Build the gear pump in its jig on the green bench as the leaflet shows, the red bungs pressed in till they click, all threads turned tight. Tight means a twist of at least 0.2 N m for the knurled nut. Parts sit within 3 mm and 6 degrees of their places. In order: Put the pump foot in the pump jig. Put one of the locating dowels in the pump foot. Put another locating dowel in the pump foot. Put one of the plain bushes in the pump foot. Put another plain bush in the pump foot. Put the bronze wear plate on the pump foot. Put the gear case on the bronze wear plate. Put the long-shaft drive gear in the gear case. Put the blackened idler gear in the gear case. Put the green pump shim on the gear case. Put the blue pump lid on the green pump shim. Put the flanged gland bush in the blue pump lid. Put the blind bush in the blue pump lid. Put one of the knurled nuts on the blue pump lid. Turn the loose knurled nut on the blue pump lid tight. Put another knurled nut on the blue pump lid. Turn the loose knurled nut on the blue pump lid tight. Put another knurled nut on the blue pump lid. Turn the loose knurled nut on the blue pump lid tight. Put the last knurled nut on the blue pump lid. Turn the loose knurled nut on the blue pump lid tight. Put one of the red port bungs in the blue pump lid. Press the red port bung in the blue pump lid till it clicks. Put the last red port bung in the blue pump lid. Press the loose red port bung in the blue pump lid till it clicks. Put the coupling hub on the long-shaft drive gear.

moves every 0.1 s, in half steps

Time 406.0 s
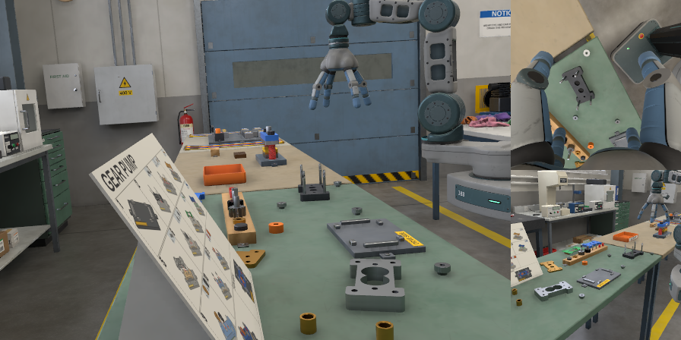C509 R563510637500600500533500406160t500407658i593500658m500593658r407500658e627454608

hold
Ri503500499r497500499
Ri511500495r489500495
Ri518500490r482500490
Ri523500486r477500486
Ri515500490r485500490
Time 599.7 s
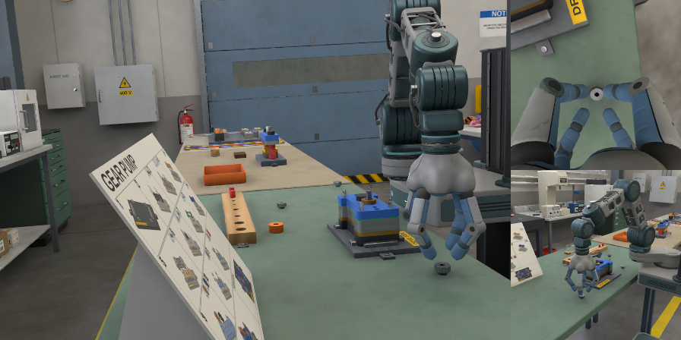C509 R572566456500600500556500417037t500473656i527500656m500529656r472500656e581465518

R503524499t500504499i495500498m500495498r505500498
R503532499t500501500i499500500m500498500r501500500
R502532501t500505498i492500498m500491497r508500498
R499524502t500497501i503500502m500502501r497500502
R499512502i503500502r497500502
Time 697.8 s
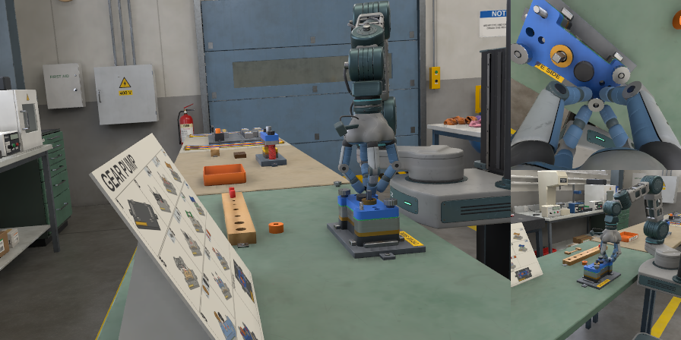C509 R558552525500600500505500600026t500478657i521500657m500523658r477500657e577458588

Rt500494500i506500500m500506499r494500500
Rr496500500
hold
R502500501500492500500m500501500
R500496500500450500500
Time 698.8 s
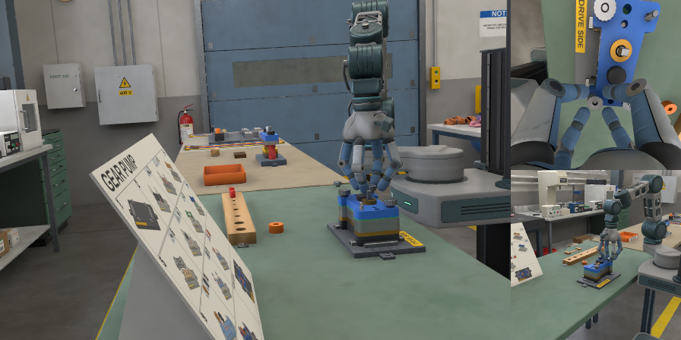C509 R558551525501600500418501557036t500473657i527500657m500527658r473500657e576457589

R501500498500378500500
R500500500500378500500
R500500500500378500500
R500500500500380500500
R500500500500380500500
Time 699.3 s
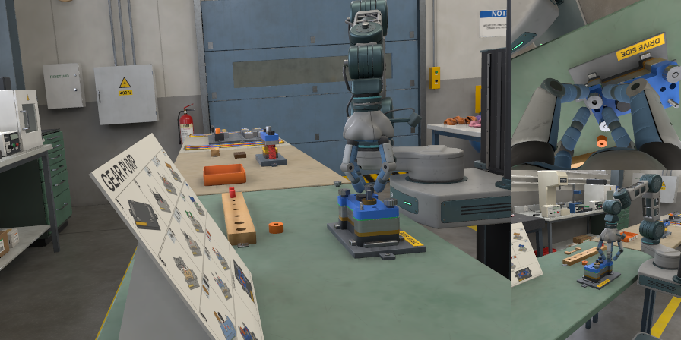C509 R558551525500600500419500442036t500473657i527500657m500527658r473500657e575456589

R500500500500378500500
R500500500500378500500
R500500500500378500500
R500500500500378500500
R500500500500378500500
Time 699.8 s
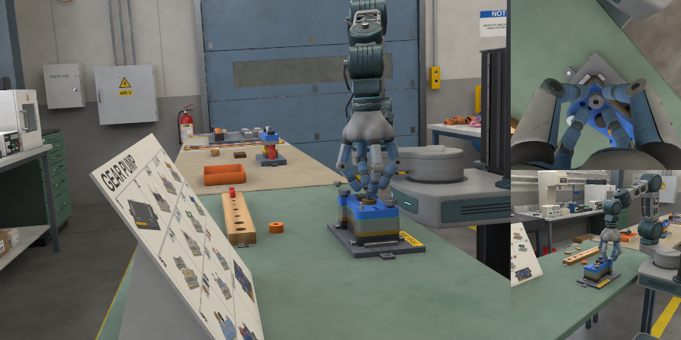C509 R558551525501600500517500401036t500473657i527500657m500527658r473500657e574456588

R500500500500378500500
R500500500500380500500
R500500500500380500500
R500500500500378500500
R500500500499378502500
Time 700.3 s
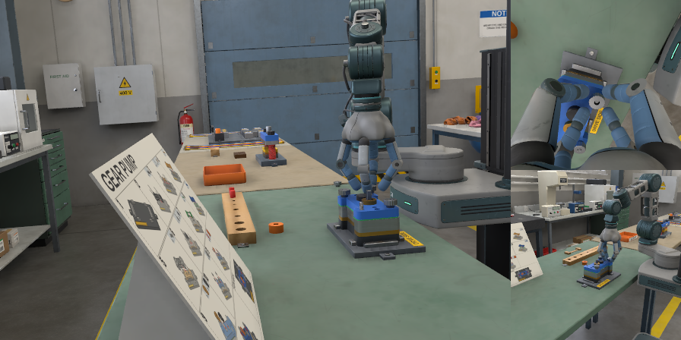C509 R558551525501600500592500461036t500473657i527500657m500527658r473500657e574456588

R500500500497378501500
R500500500500378500500
R500500500500378500500
R500504500500378500500
R502508501500386500500
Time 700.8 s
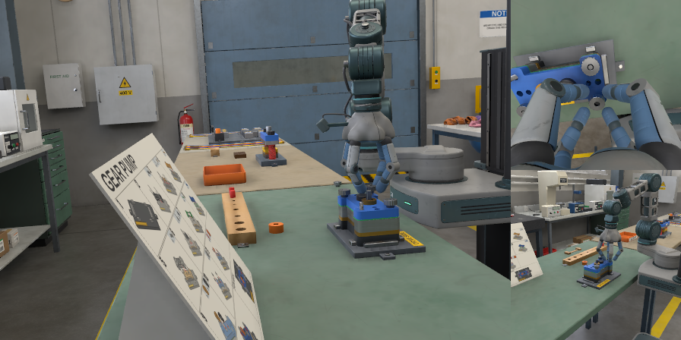C509 R558552525501600500568500573036t500473657i527500657m500527658r473500657e574455588

R500506500500428500500
hold
R499500502
R501500503500500500500
hold
R500500500t500504500i496500500m500495500r505500500
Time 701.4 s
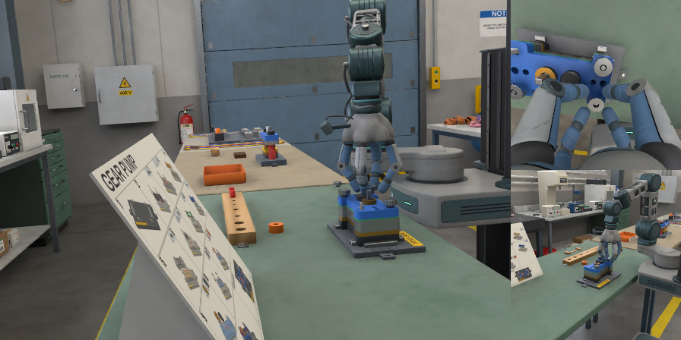C509 R558552525501600500551500586036t500473657i527500657m500527658r473500657e574455588

hold
Rt500504500i496500500m500495500
Rt500504500i496500500m500495500r505500500
Rt500504500i496500500m500495500r505500500
Rt500504500i496500500m500499499r505500500
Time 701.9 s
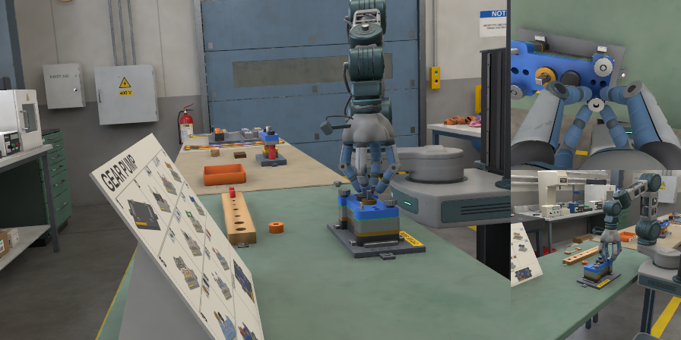C509 R558552525501600500551500586024t500479657i521500657m500522658r479500658e574455588

Rt500504500i496500500m500500499r500500499
Rt500501499i497500499m500495498r504500498
Rt500504497i492500496m500488495r510500495
Rt500505497i490500495m500485494r514500494
R500500500500508500500m500487495
R500500500500550500500r512500495
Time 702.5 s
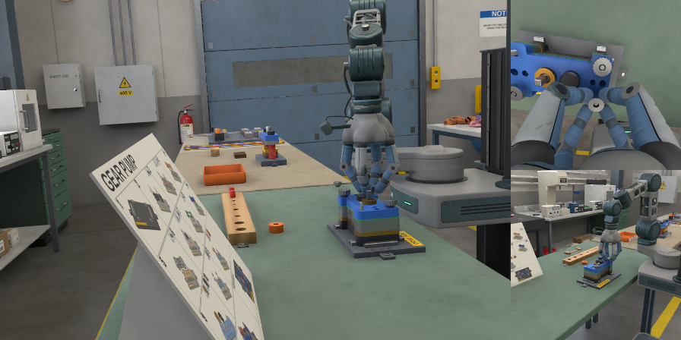C509 R558552525501600500556499583021t500481656i520500657m500520658r480500657e574455588

R498500499500594500500
R498500499500618500500t500506498i490500495
R501500498500622500500t500507497i488500494m500486493r514500493
R501500498500622500500t500508496i486500493m500484492r515500492e504506500
R499500497502622501500m500483492r516500492
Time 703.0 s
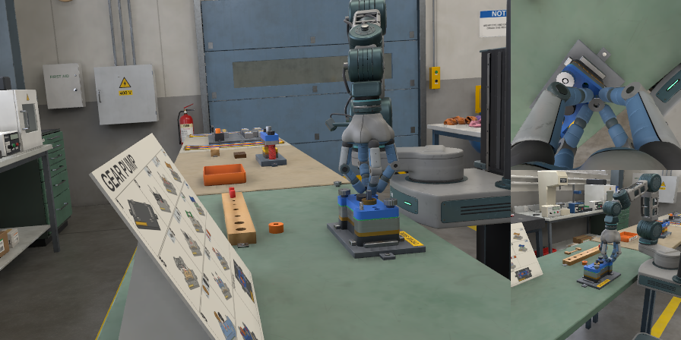C509 R558552525501600500600499491020t500481656i520500657m500520658r481500657e574456588

R501500498499622502500i485500492
R499500497500622500500
R498498499500622500500m500484492r515500493
R499500497500622500500
R499500497500622500500
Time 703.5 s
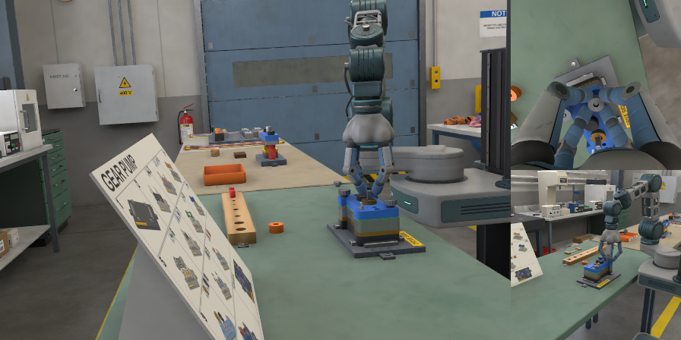C509 R558553525500600500536500407020t500481656i520500657m500520657r481500657e574456588

R499500497500622500500
R499500497500622500500
R499500497500622500500
R498500496500622500500
R498500496500622500500e506506501
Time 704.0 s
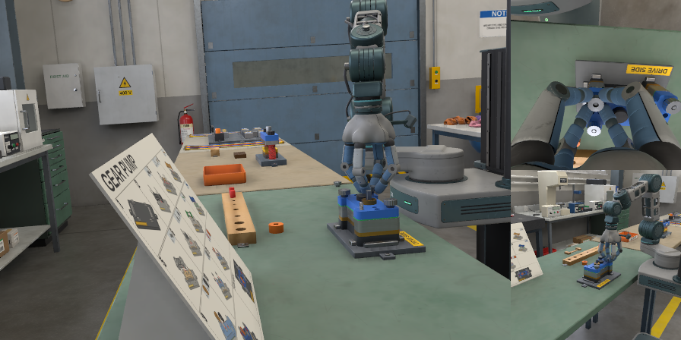C509 R558553525500600501432501427020t500480656i519500657m500519657r480500657e574456588

R498500499500622500500
R498500499499622502500i486500493m500486493
R497500498500622500500
R498498499500622500500
R498500499499622502500
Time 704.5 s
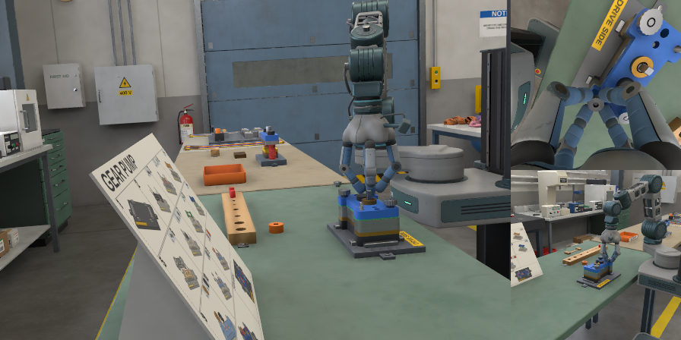C509 R558553525501600501402500518020t500481656i519500657m500520657r480500657e575457588

R498500499499622502500
R498500499499622502500
R498500499500622500500
R498500499500622500500
R498500499500614500500t500506498i489500495m500488495r512500495
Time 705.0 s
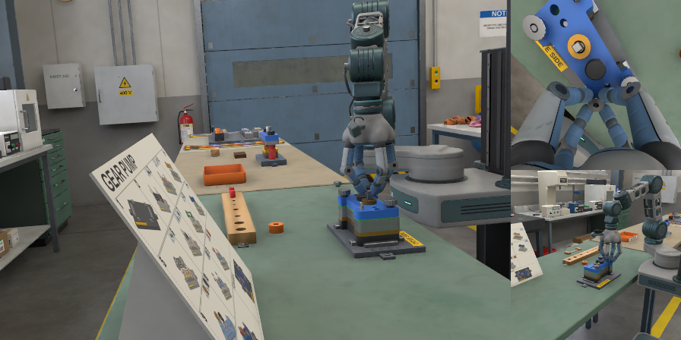C509 R558553525501600501483499599020t500481656i519500657m500520657r480500657e576457588

R498500499499574502500t500502499i496500498m500496498r504500498
Rt500499500i501500500m500501500r499500500
Rt500497500i503500500m500503500r497500500
R498500499500500500500t500495500i505500500m500504500r495500500
hold
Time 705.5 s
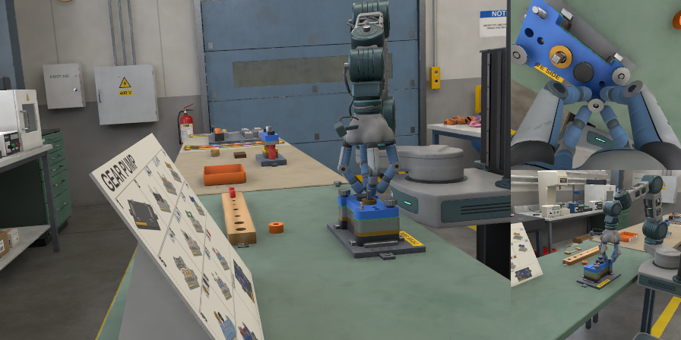C509 R558553525500600500505500600026t500478656i522500657m500523658r477500658e576458588

Rt500498500
R502500501t500498500i502500500m500502499r498500499
R502498501500492500500t500498501m500502500r498500500
R500494500500450500500i502500501r499500500e505504503
R500492500500406500500m500501500
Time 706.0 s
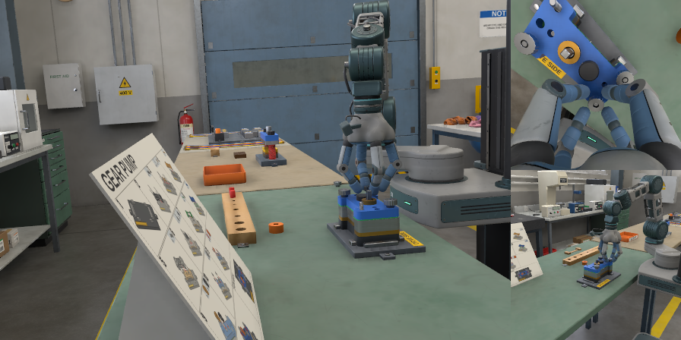C509 R558552525500600500481500598034t500474657i526500657m500526658r473500658e576458588

R501494503500384500500t500499500
R500498500498378499500
R498500499501378498500
R500498500500378500500
R500500500500378500500
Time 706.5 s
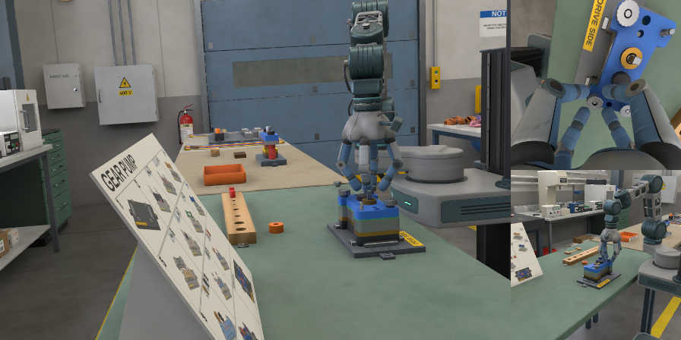C509 R558551525500600500404500527035t500473657i527500658m500527657r473500658e576457589

R500500500500378500500
R500500500500378500500
R500500500500378500500
R500500500500378500500
R500500500500378500500
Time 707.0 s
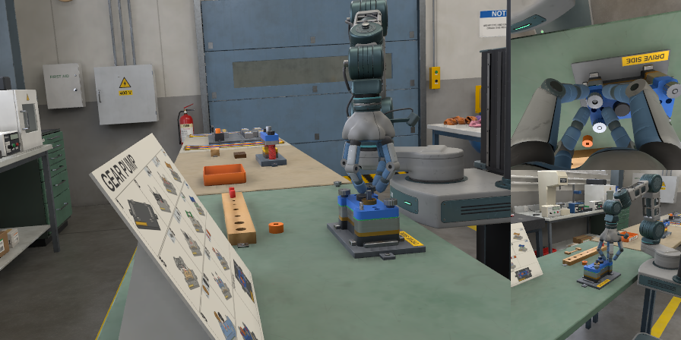C509 R558551525500600500434500425035t500473657i527500658m500527657r473500658e575456589

R500500500500378500500
R500500500500380500500
R500500500500380500500
R500500500500378500500
R500500500500378500500
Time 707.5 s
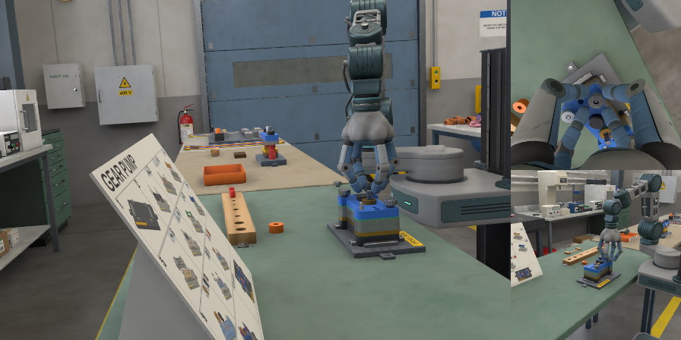C509 R558551525501600500538500407035t500473657i527500658m500527657r473500658e574456588

R500500500500378500500
R500500500499378502500
R502500501499378502500
R500500500500380500500
R500500500500380500500
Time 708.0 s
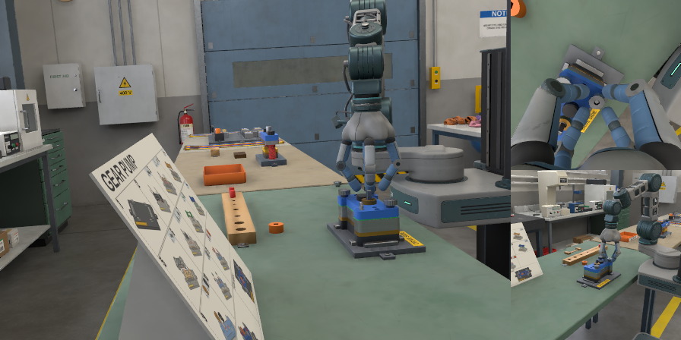C509 R558551525501600500600499492035t500473657i527500658m500527657r473500658e574455588

R500500500500378500500
R500500500500378500500
R500504500500378500500
R500508500499386502500
R500506500499428502500
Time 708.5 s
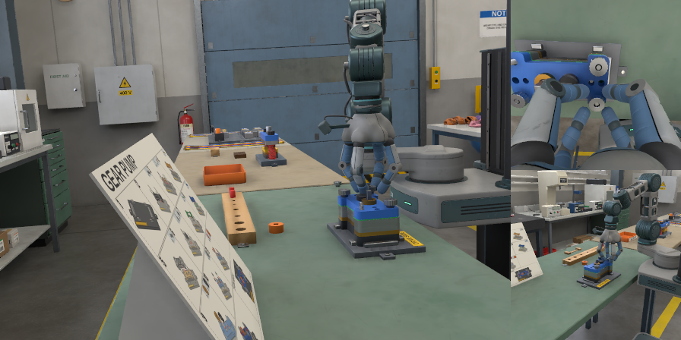C509 R558552525500600500556500583035t500473657i527500658m500527657r473500658e574455588

R500502500500472500500
hold
hold
Rt500505500i494500500m500495500r505500500
hold
Ri494500500m500495500r505500500
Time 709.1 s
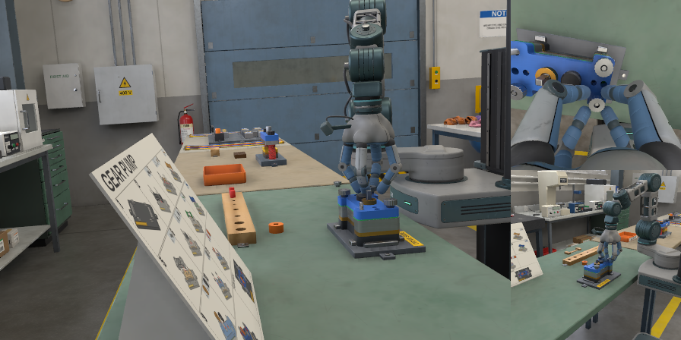C509 R558553525500600500551500586031t500475657i525500658m500525657r475500658e574455587

Rt500505500i494500500m500495500r505500500
Rt500505500i494500500m500500499r505500500
R500500500t500505500i499500499m500501500r503500500
Rt500501500i497500499m500498499r502500499
Rt500503498i491500496m500491497r508500496
Rt500506496i485500493m500485494r513500493
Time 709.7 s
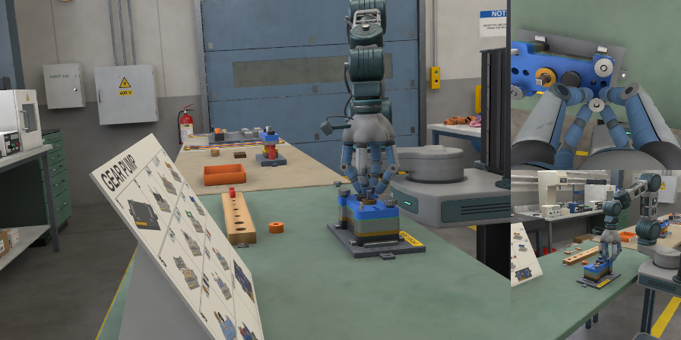C509 R558553525500600500551500586021t500481657i520500658m500522657r480500658e574455587

Rm500487495r513500494
R500500500500508500500
R500500500500550500500i487500494r512500495
R500500500500596500500
R500500500500618500500i486500493r513500494
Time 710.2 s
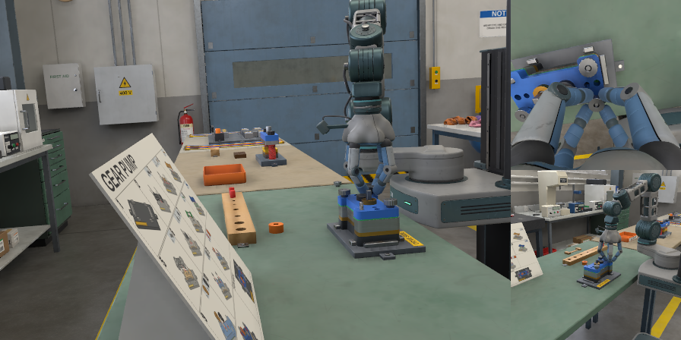C509 R558553525500600500584500554020t500482657i519500658m500521657r480500658e574455587

R500500500500622500500t500507497i484500493m500486494r514500493
R501500498500622500500t500508497i483500492m500485493r516500493e505506503
R501500498500622500500t500509496i482500491m500484492r516500492
R501498498500622500500
R499500497500622500500m500485493
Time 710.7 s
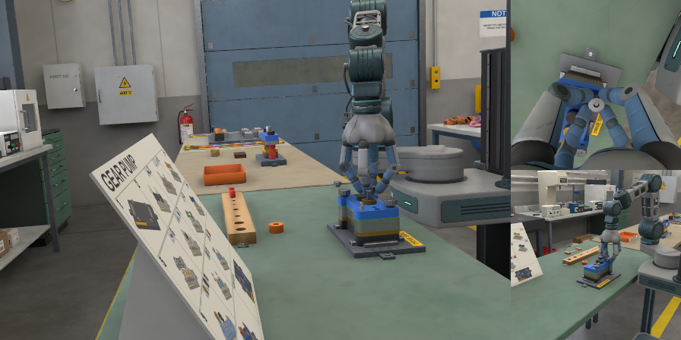C509 R558553525501600500586500448020t500482657i519500658m500521657r481500657e574456588

R499500497500622500500
R499498497500622500500
R499498497500622500500
R499500497500622500500
R498500496500622500500
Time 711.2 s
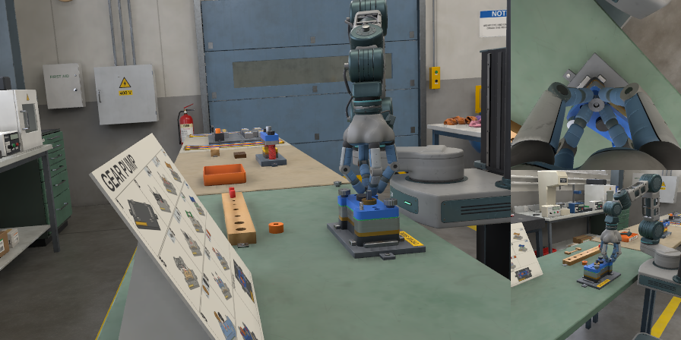C509 R558553525501600500491500400020t500482657i519500658m500520657r481500657e574456588

R498498496500622500500
R498498496499622502500
R498500496499622502500
R498498496500622500500e506506501
R498498496500622500500
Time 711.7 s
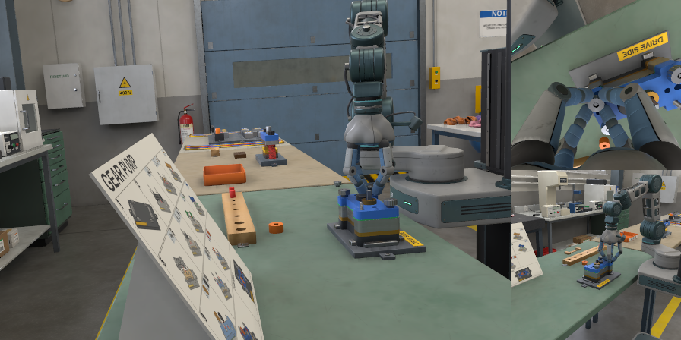C509 R559553525501600501407501464020t500481657i519500658m500520657r480500658e575457588

R497498498499622502500
R497500498500622500500
R497498498500624500500
R497498498499624502500
R498498499499622502500
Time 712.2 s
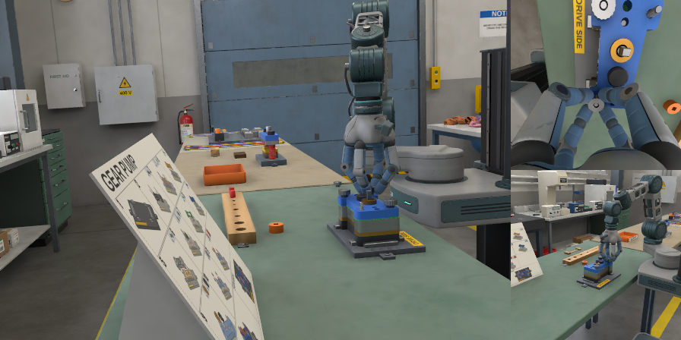C509 R559553525500600500427500568020t500482657i519500658m500521657r480500658e576457588

R497498501500622500500
R497500501500622500500
R497498501500614500500t500507497i487500494m500489495r512500494
R498498499500572500500t500502499i495500498m500496498r504500498
R500498500500528500500t500499500i501500500m500501500r499500500
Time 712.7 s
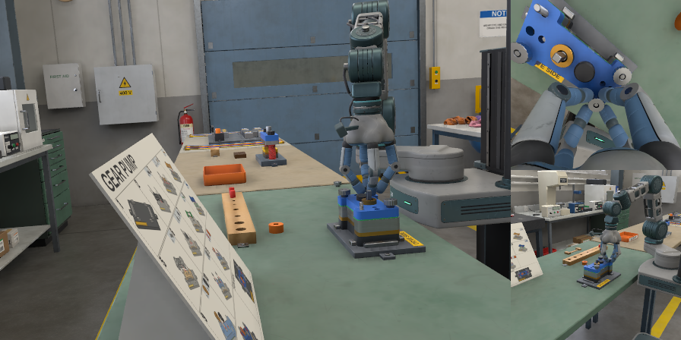C509 R558553525501600500504500600021t500481657i519500658m500521658r480500658e576458588

Rt500497500i503500500m500503500r497500500
Rt500495500i505500500m500505500r495500500
Rt500492500i508500499m500506499r494500499
Rt500495500i506500499m500503499
Rm500501500r498500500
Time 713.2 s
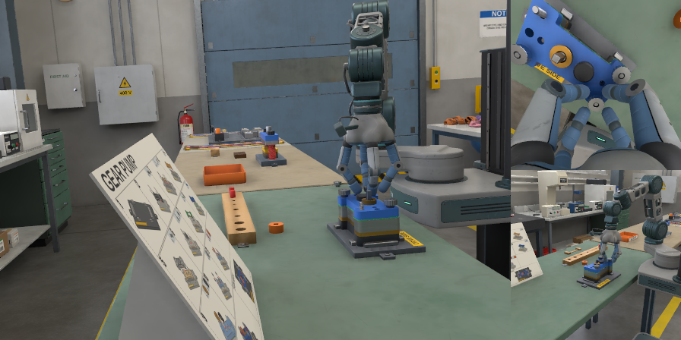C509 R558553525501600500506500600035t500473657i527500658m500527657r473500657e576458588

R500500500500492500500i501500500
R500496500500450500500
R500490500500406500500
R500492500500384500500i499500500
R499498502500380500500e503502502
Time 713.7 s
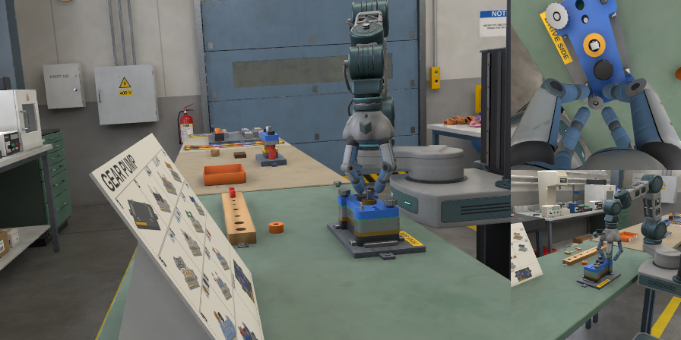C509 R558551525500600500442500581034t500473657i527500658m500527658r473500658e575457588

R499500502500378500500
R500500500500378500500
R499500497498378499500
R500500500500378500500
R501500503500378500500
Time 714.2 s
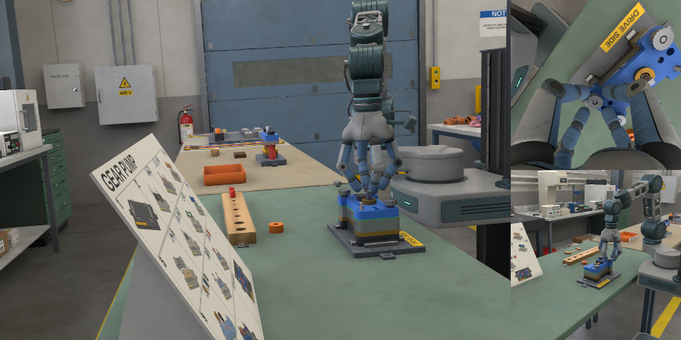C509 R558551525500600500401500483034t500473657i527500658m500527658r473500658e575457589

R500500500500378500500
R498500499500378500500
R500500500500378500500
R500500500500380500500
R500500500500380500500
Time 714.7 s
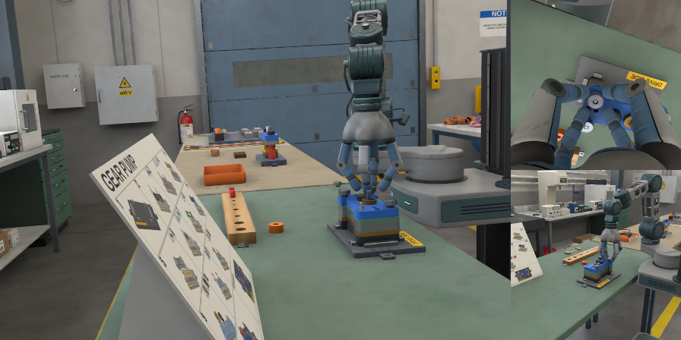C509 R558551525500600500471500404034t500473657i527500658m500527658r473500658e575456588

R500500500500378500500
R500500500500378500500
R500500500500378500500
R500500500500378500500
R500500500500378500500
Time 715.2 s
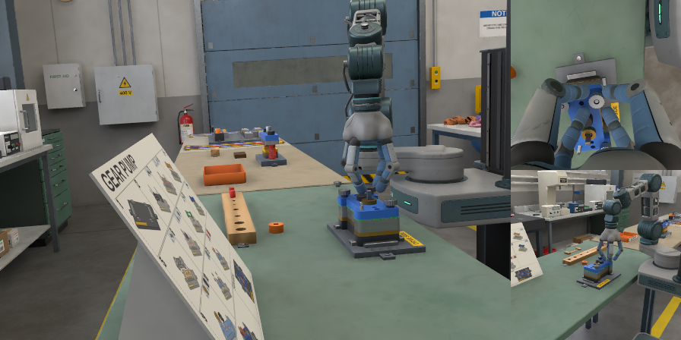C509 R558551525501600500573499432034t500473657i527500658m500527658r473500658e574456588

R500500500499378502500
R503500499499378502500
R500498500500380500500
R500500500500380500500
R500500500500378500500
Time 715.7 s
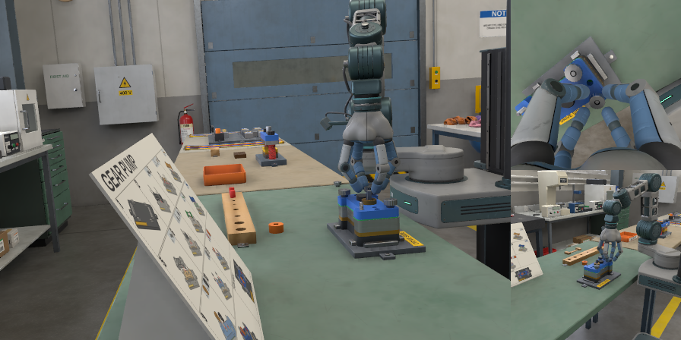C509 R558551525501600500593499536034t500473657i527500658m500527658r473500658e574455588

R500504500500378500500
R500508500500386500500
R500508500500428500500
R500502500499472502500
hold
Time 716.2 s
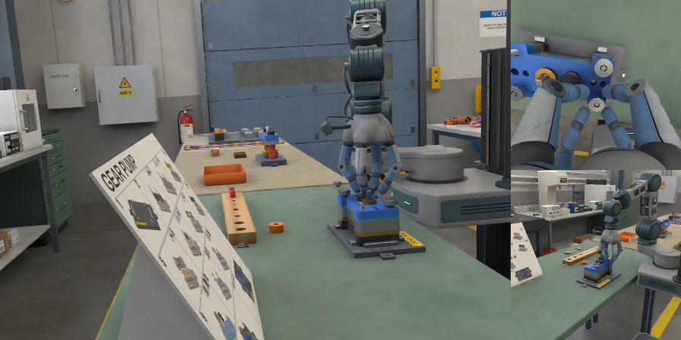C509 R558553525500600500551500586034t500473657i527500658m500527658r473500658e574455587

hold
Rt500504501i495500500m500495500r506500500
hold
Rt500504500i495500500m500495500r506500500
Rt500506500i495500500m500495500r506500500
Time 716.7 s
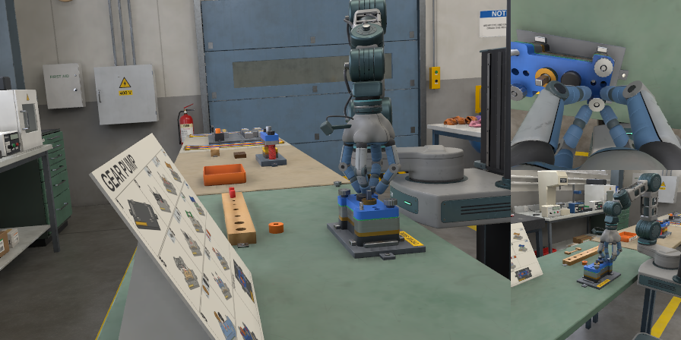C509 R558552525500600500552500586026t500478658i522500658m500523658r478500658e574455588

Rt500506500i495500500m500499500r506500500
Rt500505500i495500500r501500500
Rt500501499i497500498m500496498r504500498
Rt500504497i492500496m500489496r510500495
Rt500508495i487500493m500484493r516500492
Rt500507497i488500495m500487495r513500494
R500500500500508500500
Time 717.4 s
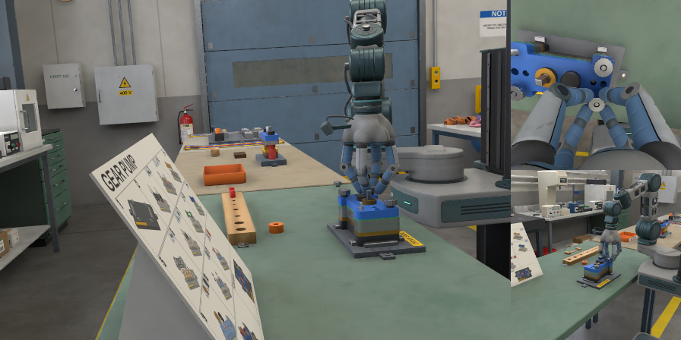C509 R558553525500600500552500585020t500482657i520500658m500521658r480500658e574455587

R500500500500550500500
R500500500500594500500
R500500500500618500500t500507497i488500494m500487494r513500494
R500500500500622500500t500508496i486500493m500485493r515500493
R500500500500622500500t500509496i484500492m500484492r516500492e503506502
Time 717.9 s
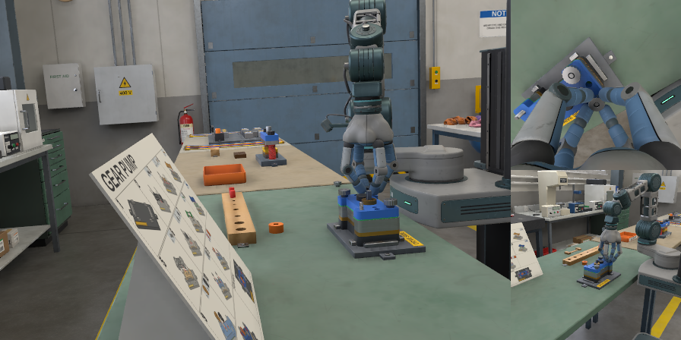C509 R558553525500600500597500523020t500482657i520500658m500521658r481500658e574455588

R501500498500622500500m500483492r517500492
R501500498500622500500
R501500498500622500500m500484492
R501498498500622500500
R499500497500622500500
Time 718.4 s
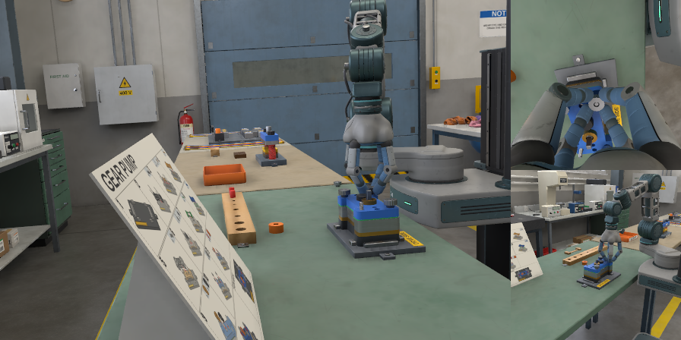C509 R558553525500600500554500416020t500482657i520500658m500521658r481500658e574456588

R499500497500622500500
R499498497500622500500
R499500497500622500500
R498500496500622500500
R498498496499622502500e506506501
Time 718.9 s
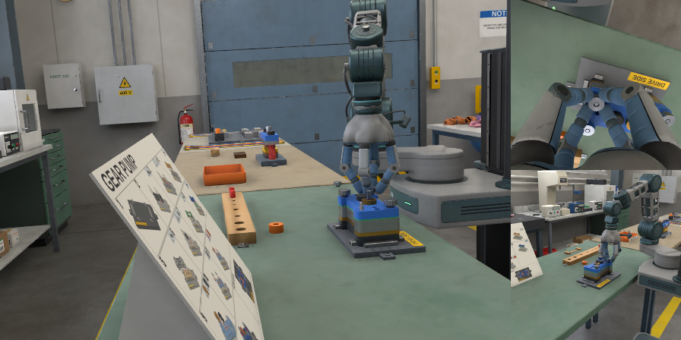C509 R558553525501600501449501414020t500481657i520500658m500520657r481500658e574456588

R498498496499622502500
R498500496497622501500
R498500496498622499500
R498498496500622500500
R497500498500622500500
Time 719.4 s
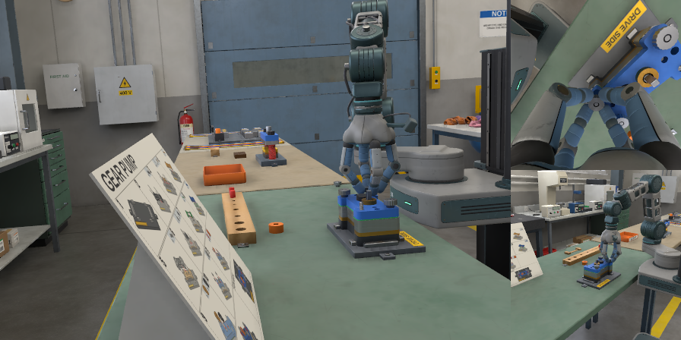C509 R559553525501600501400501497020t500482657i519500658m500520657r481500658e575457588

R497500498499622502500
R497498498499622502500
R497498498500622500500
R497500498500622500500e508506502
R497498501499624502500
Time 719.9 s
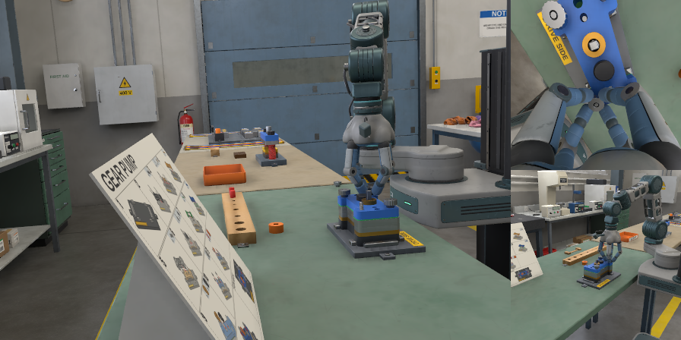C509 R558553525501600500453500588020t500482657i519500657m500521657r480500658e576458588

R497498501499616502500t500507497i488500494m500488495r513500494
R497500501500572500500t500503499i496500498m500496498r504500498
R497498501500528500500t500499500i501500500m500501500r499500500
Rt500497500i503500500m500503500r497500500
Rt500495500i505500500m500505500r495500500
